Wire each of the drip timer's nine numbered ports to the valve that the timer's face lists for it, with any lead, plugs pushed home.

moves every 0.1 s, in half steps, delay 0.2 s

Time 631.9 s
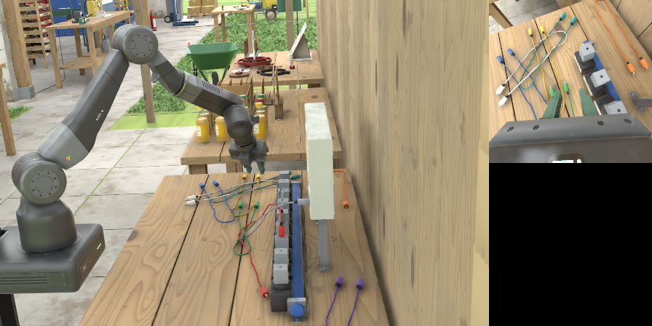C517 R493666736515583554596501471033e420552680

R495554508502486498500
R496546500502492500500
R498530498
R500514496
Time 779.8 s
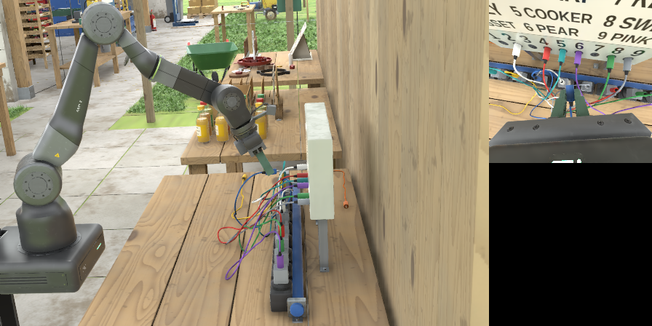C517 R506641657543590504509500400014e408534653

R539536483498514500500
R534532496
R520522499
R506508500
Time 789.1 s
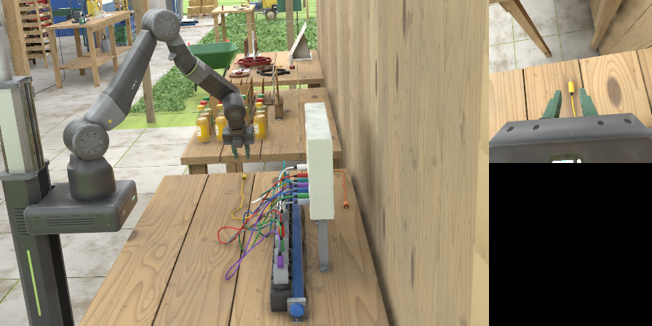C517 R481678810505590544599501487033e426549769

hold
hold
R498506502
R498516506
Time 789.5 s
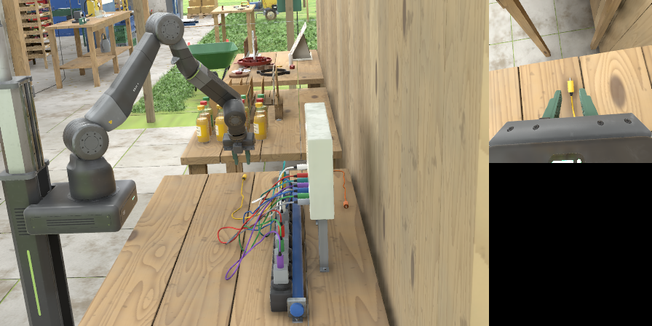C517 R481680810506590544599500486033e427549770

R499534512
R501548516
R501548512
R498538506
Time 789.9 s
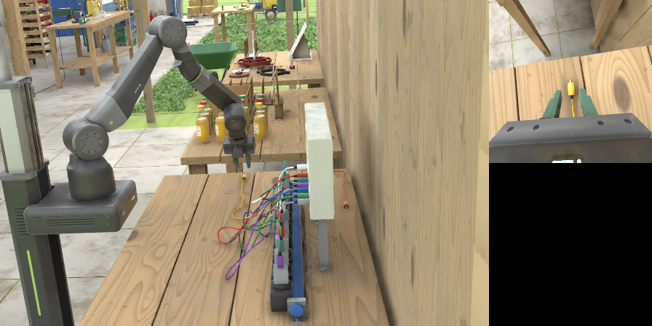C517 R481687813506590543599500487033e430555773

R498528502
R498524500
R498516498
R498508498
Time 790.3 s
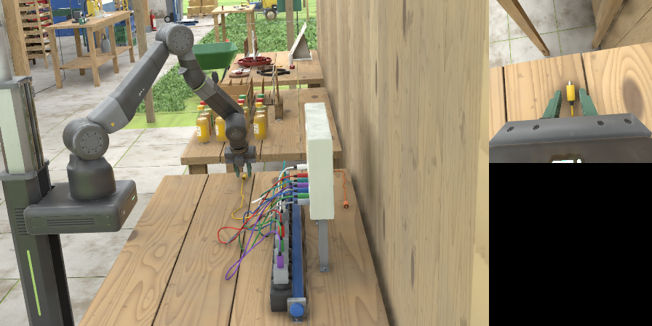C517 R481695814506590544599500486033e434560776

hold
R500498498
R500498498500500498467
hold
R498498498500500500500
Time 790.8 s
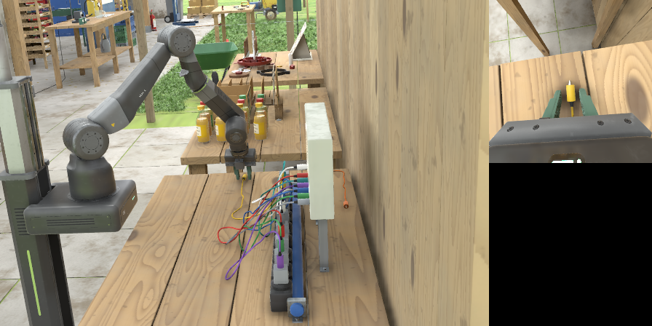C517 R482696814506590544599500486033e435561776

hold
hold
hold
hold
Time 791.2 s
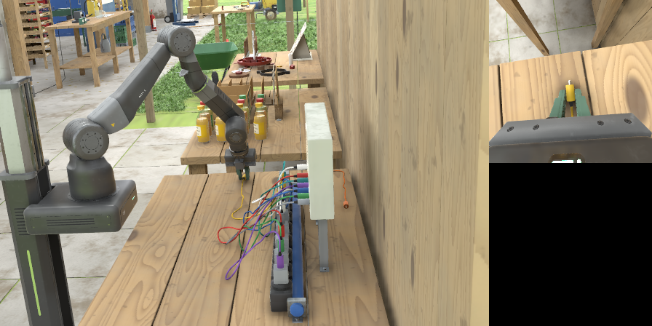C517 R482696814506590543599500486015e435561776

hold
R498490498
R498480498
R498454498
R498432498500502500500
R498414496500504500500
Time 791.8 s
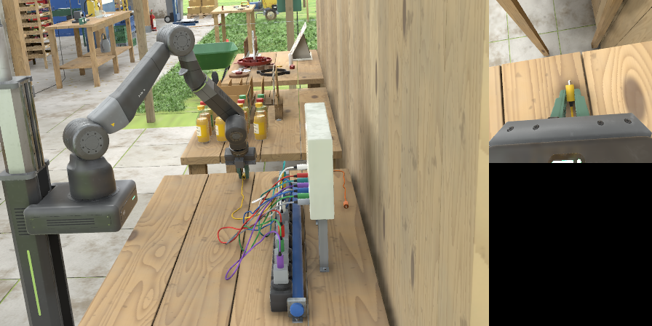C517 R482693814506590543599500486015e432557775

R502410492500508502500
R507414476498516502500
R511422455496526502500
R518424435496532504500
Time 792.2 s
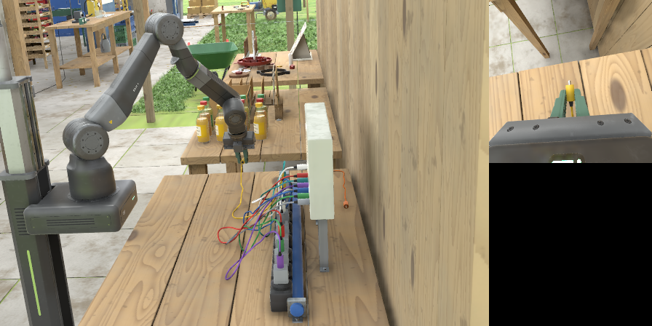C517 R482675813508590543598500481015e423546769

R523422422496536504500
R525422414496538502500
R525424410496538502500
R526434402496538502500
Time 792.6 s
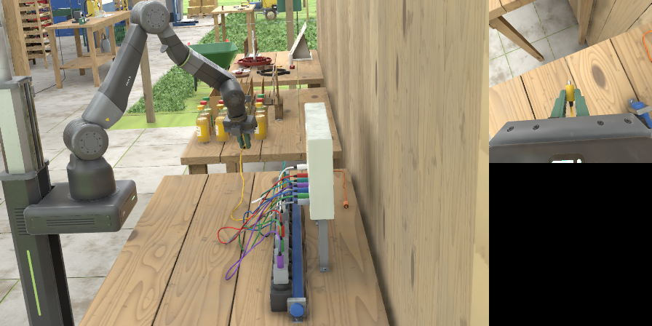C517 R487658798515591537591502458015e414536758

R530448396496538502500
R532458390498538500500
R531462388498540500500
R531464386498540500500
